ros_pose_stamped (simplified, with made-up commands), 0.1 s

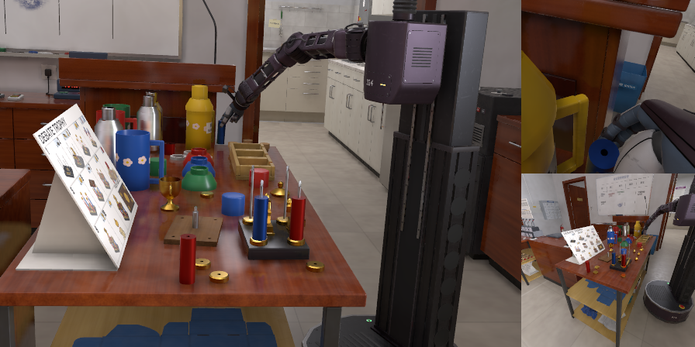R 252 -782 852, 46 -24 -86, -46 -89 0, 23, tips 13 19 104, 21 54 106, 5 56 105, -9 36 47, -18 35 43. Base. Camera 1199 1441 1245, -44 -87 -23, -90 44 5
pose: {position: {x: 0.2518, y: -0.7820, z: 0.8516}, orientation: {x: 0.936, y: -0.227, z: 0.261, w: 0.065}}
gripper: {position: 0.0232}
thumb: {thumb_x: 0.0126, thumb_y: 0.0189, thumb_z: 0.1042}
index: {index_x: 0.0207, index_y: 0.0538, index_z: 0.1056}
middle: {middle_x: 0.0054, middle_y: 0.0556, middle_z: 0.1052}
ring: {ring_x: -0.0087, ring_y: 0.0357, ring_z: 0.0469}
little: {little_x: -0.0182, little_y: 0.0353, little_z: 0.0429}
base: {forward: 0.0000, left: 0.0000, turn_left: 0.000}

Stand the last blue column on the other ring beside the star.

pose: {position: {x: 0.2352, y: -0.7692, z: 0.8729}, orientation: {x: 0.943, y: -0.195, z: 0.263, w: 0.055}}
gripper: {position: 0.0087}
thumb: {thumb_x: 0.0136, thumb_y: 0.0314, thumb_z: 0.1013}
index: {index_x: 0.0194, index_y: 0.0468, index_z: 0.1036}
middle: {middle_x: 0.0051, middle_y: 0.0499, middle_z: 0.1033}
ring: {ring_x: -0.0089, ring_y: 0.0359, ring_z: 0.0465}
little: {little_x: -0.0178, little_y: 0.0349, little_z: 0.0430}
base: {forward: 0.0001, left: 0.0002, turn_left: 0.000}
